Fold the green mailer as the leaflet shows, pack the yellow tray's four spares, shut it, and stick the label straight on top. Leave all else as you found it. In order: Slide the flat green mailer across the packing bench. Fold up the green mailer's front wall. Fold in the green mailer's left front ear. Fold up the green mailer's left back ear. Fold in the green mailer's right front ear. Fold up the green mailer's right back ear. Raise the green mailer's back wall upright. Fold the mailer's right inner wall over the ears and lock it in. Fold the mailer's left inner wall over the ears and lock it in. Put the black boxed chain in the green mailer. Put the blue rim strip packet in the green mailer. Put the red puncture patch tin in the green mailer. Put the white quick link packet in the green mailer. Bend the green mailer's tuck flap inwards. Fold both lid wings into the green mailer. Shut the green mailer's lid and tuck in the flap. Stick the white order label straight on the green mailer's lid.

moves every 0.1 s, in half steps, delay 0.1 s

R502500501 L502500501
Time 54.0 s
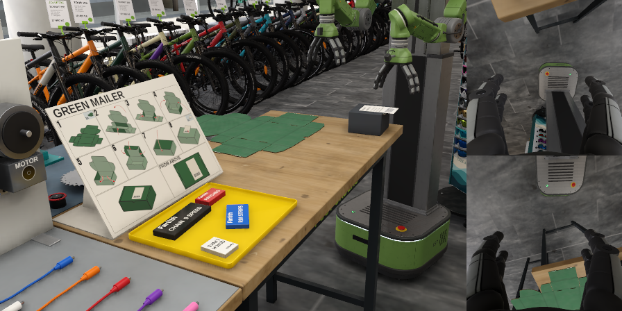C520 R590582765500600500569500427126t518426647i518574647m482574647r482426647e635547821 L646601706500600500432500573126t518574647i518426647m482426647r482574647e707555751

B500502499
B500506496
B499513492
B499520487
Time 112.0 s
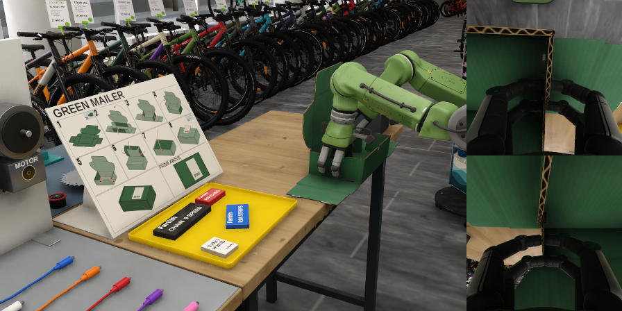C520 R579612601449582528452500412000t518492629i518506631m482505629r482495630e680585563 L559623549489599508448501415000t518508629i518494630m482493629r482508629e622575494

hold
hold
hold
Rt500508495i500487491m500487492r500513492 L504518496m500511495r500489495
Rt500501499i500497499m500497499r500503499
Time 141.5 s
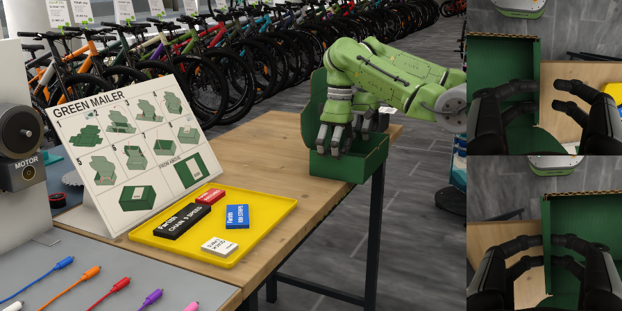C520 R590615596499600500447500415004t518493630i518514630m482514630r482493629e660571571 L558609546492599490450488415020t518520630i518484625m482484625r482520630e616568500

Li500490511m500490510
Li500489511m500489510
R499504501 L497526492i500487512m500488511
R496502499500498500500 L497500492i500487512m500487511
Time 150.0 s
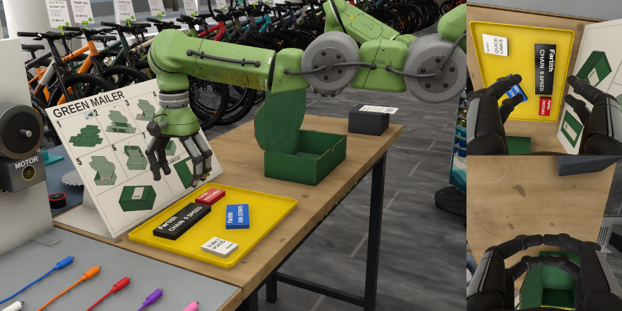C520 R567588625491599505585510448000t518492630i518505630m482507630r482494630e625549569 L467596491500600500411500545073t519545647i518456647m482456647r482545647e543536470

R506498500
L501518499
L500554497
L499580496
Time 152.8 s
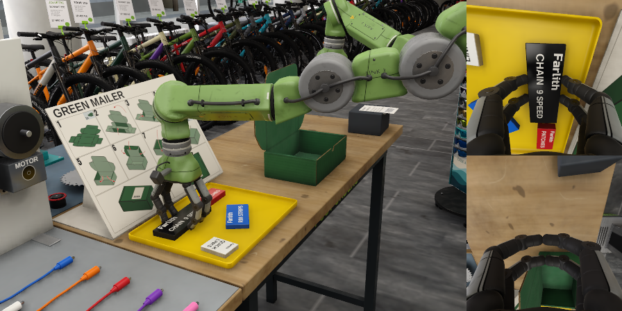C520 R568588625491599505585510448000t518492630i518505630m482508630r482494630e625549569 L467620490500600500411500546050t519533646i518467646m482467646r482533646e541545470

hold
L503464500
L507430501
L517412508
Rm500497499 L538416518500502500500
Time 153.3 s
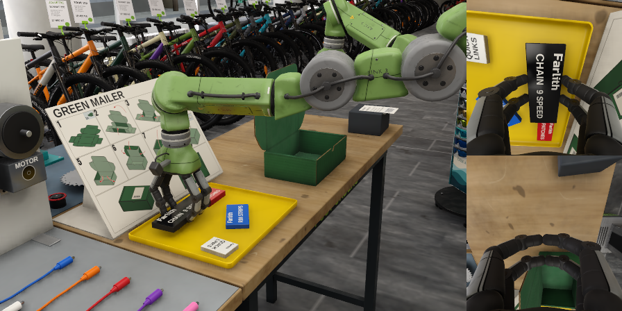C520 R567588625491599505585510448000t518492630i518505630m482508630r482494630e625549569 L467614490500600500411500546050t519533646i518467646m482467646r482533646e542544470

L571436539
L602460559499502499500
Re497502503 L619474570499504499500e582516517
L622476573
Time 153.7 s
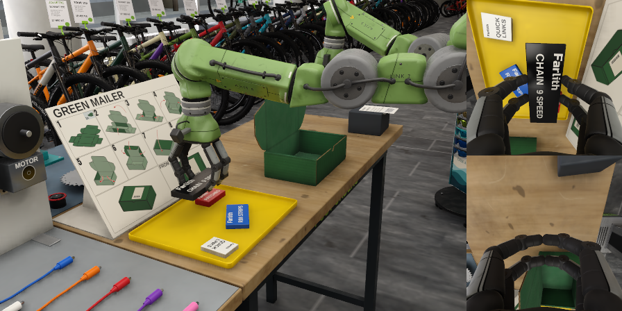C520 R568588625491599505585510448000t518492630i518505630m482507630r482494630e625549569 L480601498499600500412499547050t519533646i518467646m482467646r482533646e554545471

Rm500498499 L622480570500504497500
L622482570
L618482574500504497500
L614484581
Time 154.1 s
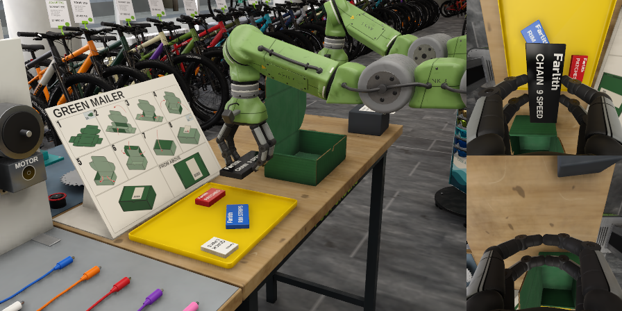C520 R568588625491599505585510448000t518492630i518505630m482507630r482494630e625550569 L506596513499600500413499549050t519533646i518467646m482467646r482533646e571548473

L605488590
L598492600501502499500
L587496608
L578498614e505492561
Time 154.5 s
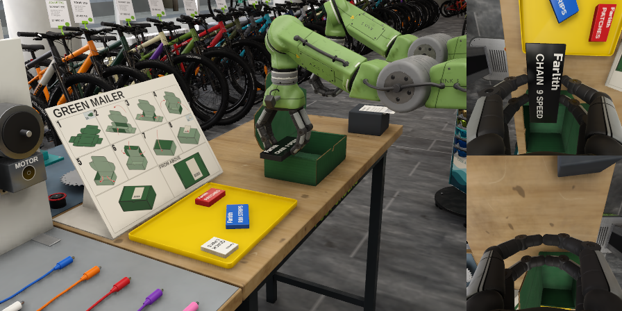C520 R568588625491599505585510448000t518492630i518505630m482507630r482494630e625550569 L528594532499600500414499550050t519533646i518467646m482467646r482533646e581549478

L574500618e502488572
L570500617e503486574
L560498601
L547496580
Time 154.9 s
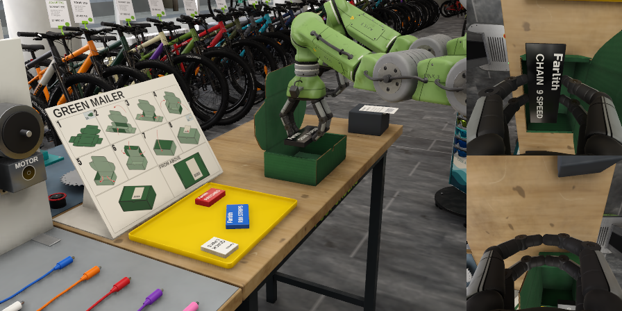C520 R568588625491599505585510448000t518492630i518505630m482507630r482494630e625550569 L543595557499600499414500550050t519533646i518467646m482467646r482533646e582547492

Rt500502499 L529496545
L513498515
hold
hold
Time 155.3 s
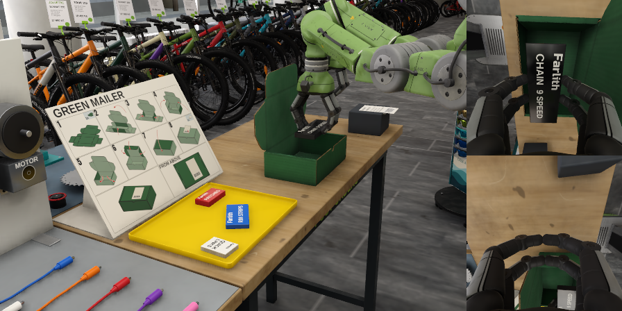C520 R568588625491599505585510448000t518492630i518505630m482507630r482494630e625550569 L550595569499600499414500551050t519533646i518467646m482467646r482533646e583545500

R500498497
hold
hold
hold
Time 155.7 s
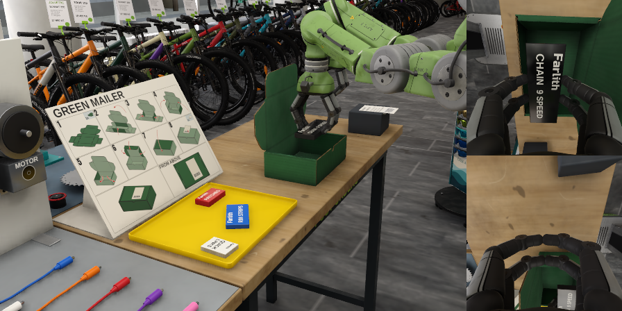C520 R568588625491599505585510448000t518492630i518505630m482507630r482494630e625550569 L550595569500600500414500551050t519533646i518467646m482467646r482533646e583546500

hold
hold
hold
L487520504
L476544513500498500500
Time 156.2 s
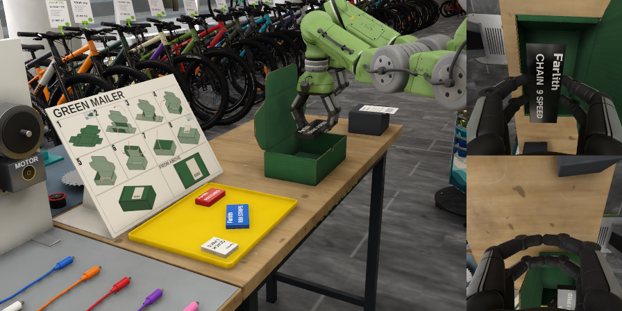C520 R568588625491599505585510448000t518492630i518505630m482507630r482494630e625550569 L550595569500600500414499551050t519533646i518467646m482467646r482533646e583546500

L482562510
L492570503
L499574496
L501566496
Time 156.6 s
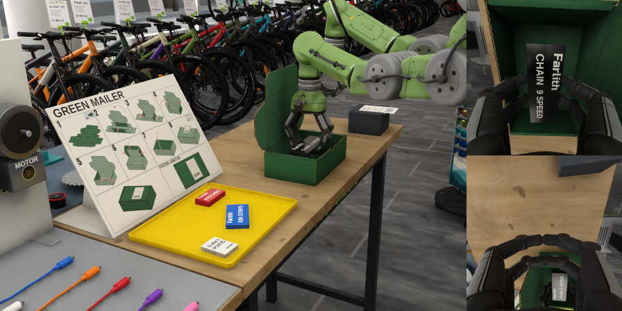C520 R567588625491599505585510448000t518492630i518505630m482507630r482494630e625550569 L546610571500600499413500550050t519533646i518467646m482467646r482533646e581550502

L501552496
L500536497t500492498i500513497m500513497r500487497
L500518497t500497499i500504499m500504499r500496499
Rt500501499 L501506499t500501500i500499500m500499500r500501500
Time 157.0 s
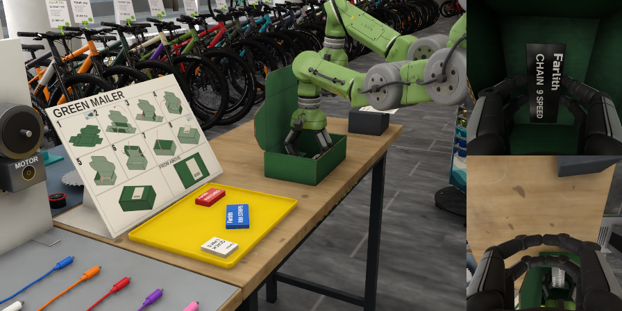C520 R568588625491599505585510448000t518492630i518505630m482507630r482494630e625550569 L546620571500600500413500550050t519534646i518467646m482467646r482533646e581555502

Lt500501500i500499500m500499500r500501500
hold
Lt500501500i500499500m500499500r500501500
L501496496t500504500i500496500m500496500r500504500
Lt500505500i500495500m500495500r500505500
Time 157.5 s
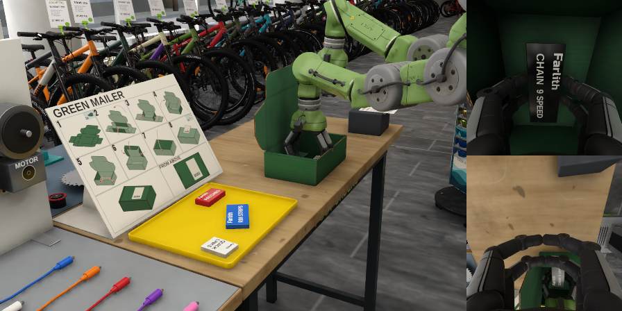C520 R568588625491599505585510448000t518492630i518505630m482507630r482494630e625550569 L546621571500600500413500550054t519536646i518465646m482465646r482536646e581555502

Lt500503500r500503500
hold
hold
L500464497
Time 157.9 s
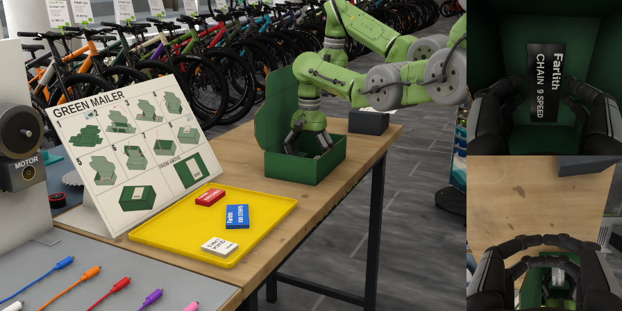C520 R568588625491599505585510448000t518492630i518505630m482507630r482494630e625550569 L546620571500600500413500550063t519540646i518461646m482461646r482539646e581555502

L501426496
L501400496
Rm500499499 L499396487t500502500i500497500m500497500r500503500
L481416453499494499500
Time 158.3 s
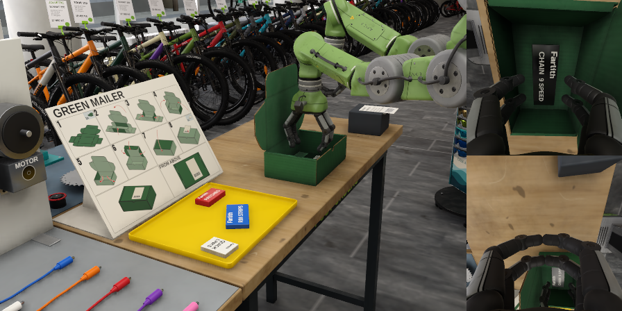C520 R568588625491599505585510448000t518492630i518505630m482507630r482494630e625550569 L546605571499600501413499550063t519540646i518461646m482461646r482539646e581551501

L464448414499486499500t500502500
Rm500498499 L451474384499482499500
L447488374499480499500
Re499502501 L444494372497480500500e501502428
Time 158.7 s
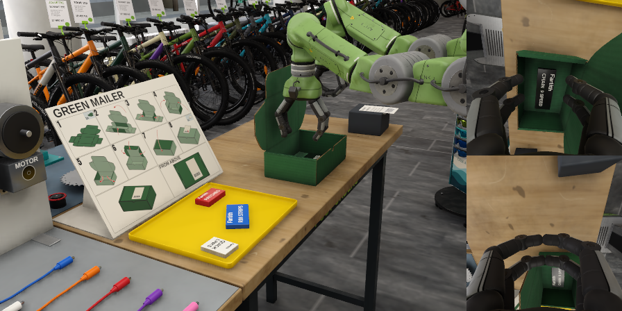C520 R568588625491599505585510448000t518492630i518505630m482508630r482494630e625550569 L538595553500600501409499541067t519542646i518458646m482458646r482542646e581549491

L443498373497480500500
L440504379497478500500
L434512382497478500500
L424518386499478501500
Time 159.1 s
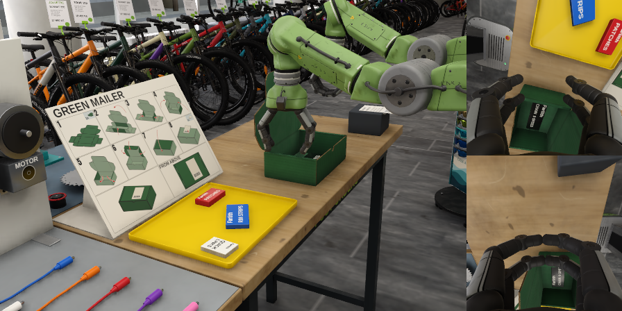C520 R568588625491599505585510448000t518492630i518505630m482508630r482494630e624550570 L526595527500600501404500526068t519542646i518458646m482458646r482542646e581550477

L419524392500476500500
L416530394499476499500
Re500494500 L416530400497478500500
L429526416499480501500
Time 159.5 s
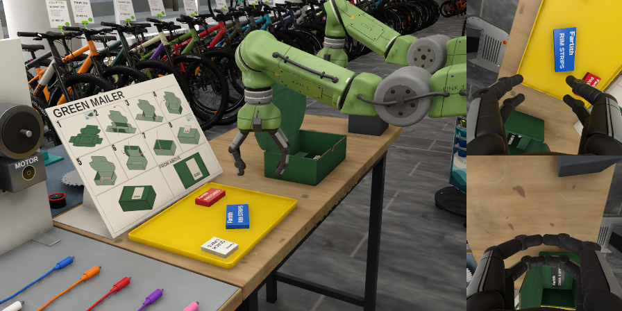C520 R568588625491599505585510448000t518492630i518505630m482508630r482494630e624550570 L508600505501600501400501510068t519542646i518458646m482458646r482542646e576553469

L444520434500484503500
Rm500497499 L469510461
L490502484499498501500
hold
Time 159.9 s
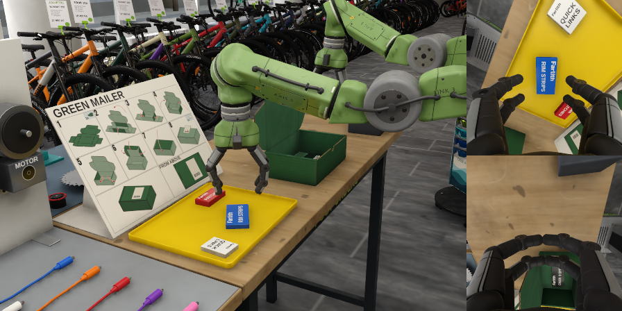C520 R567588625491599505585510448000t518492630i518505630m482507630r482494630e625550569 L498604493500600501400500501068t519542646i518458646m482458646r482542646e570554466

hold
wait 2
Rm500498499
Ri500497498
L500512500
